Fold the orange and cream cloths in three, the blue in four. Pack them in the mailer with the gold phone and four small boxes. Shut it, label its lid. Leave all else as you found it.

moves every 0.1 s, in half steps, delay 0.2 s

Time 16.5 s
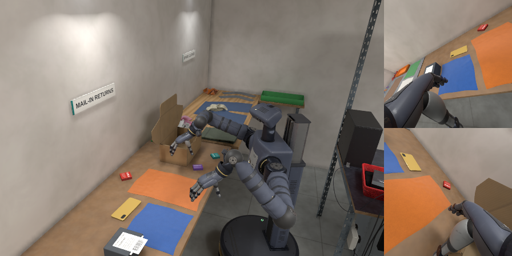C524 R492703605500600500400500493096t515488623i521606624m504606625r487607622l472604602e530676685 L522692495500600500600500507096t515512623i521394624m504394625r487393622l472396602e600695467

hold
R500496500 L500496500
R500490500e500490500 L500490500e500490500
R500480500e500478500 L500480500e502478500
R502468500e500468500 L502468502e502466500
R502460500e500462500 L502460502e498462500
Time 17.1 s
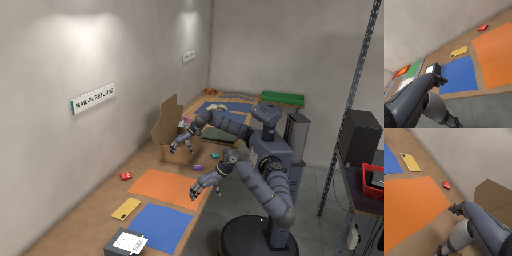C524 R492702605500600500400500493096t515488623i521606624m504606625r487607622l472604602e530675684 L522691495500600500600500507096t515512623i521394624m504394625r487393622l472396602e600695467

R500452500e500456498 L500452500e494458500
R500446500e502452498 L498448500e492456502
R500454500e500458500 L500454500e496460500
R500462502e500462500 L502460500e500460500
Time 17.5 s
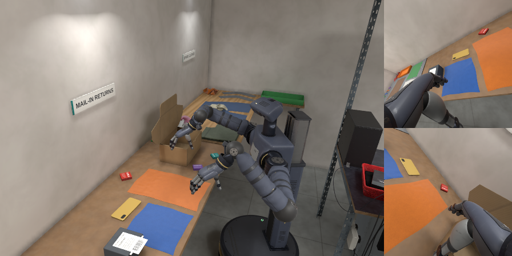C524 R492692605500600500400500493096t515488623i521606624m504606625r487607622l472604602e530667684 L522681495500600500600500507096t515512623i521394624m504394625r487393622l472396602e599687467

R500466500e500462502 L500464500e502462500
R500462500e500460500 L500460500e500462500
R500458500e500460500 L500460500e500460500
R500458500e500460500 L500460500e500460500
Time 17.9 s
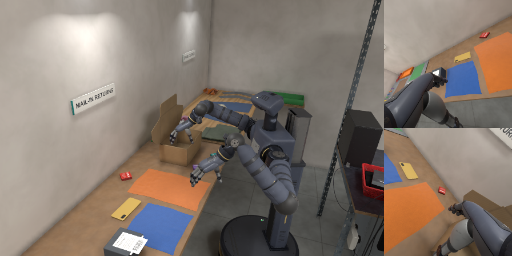C524 R492684605500600500400500493096t515488623i521606624m504606625r487607622l472604602e530658684 L522672495500600500600500507096t515512623i521394624m504394625r487393622l472396602e599678467

R500462500e500462500 L500462500e502460500
R500464500e500462500 L500462500e502462500
R500464500e500464500 L502462500e502462500
R502462500e500464500 L500464502e500464500
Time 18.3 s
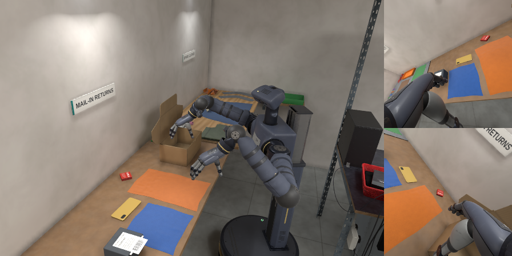C524 R492674605500600500400500493096t515488623i521606624m504606625r487607622l472604602e530647684 L522663495500600500600500507096t515512623i521394624m504394625r487393622l472396602e599667467

R502464502e500464500 L500464502e500466500
R500464502e500464502 L500466500e500464500
R500462500e500462500 L500464500e502462500
R500462500e500462500 L500460500e500462500
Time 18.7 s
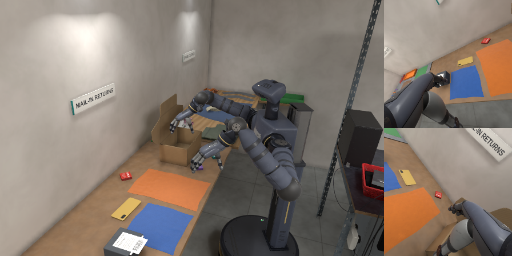C524 R492666605500600500400500493096t515488623i521606624m504606625r487607622l472604602e530639684 L522655495500600500600500507096t515512623i521394624m504394625r487393622l472396602e599659467

R500462500e500462500 L500460500e500462500
R500462500e500462500 L500462500e500462500
R500462500e500462500 L502464500e502464500
R500464500e500464500 L502464500e502464500
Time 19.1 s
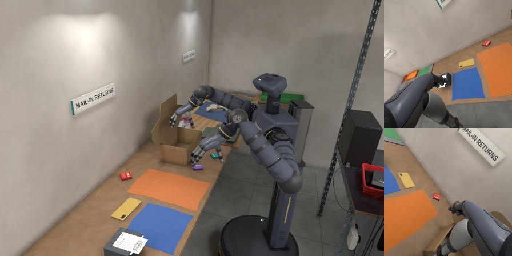C524 R492657605500600500400500493096t515488623i521606624m504606625r487607622l472604602e530631684 L522646495500600500600500507096t515512623i521394624m504394625r487393622l472396602e599651467

R500466500e500466500 L500464500e500464500
R500468500e500468502 L500468500e502466500
R500476500e498470502 L500476502e508468498
R500486502e498482502 L500486502e508478498
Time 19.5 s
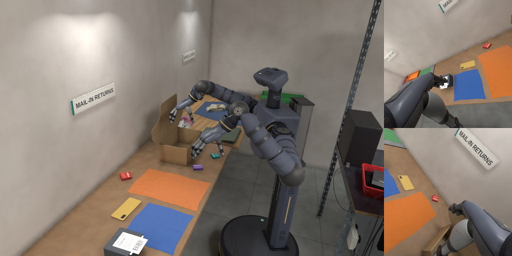C524 R492650605500600500400500493096t515488623i521606624m504606625r487607622l472604602e530623684 L522639495500600500600500507096t515512623i521394624m504394625r487393622l472396602e599643467

Re500492502
R500500500
hold
hold
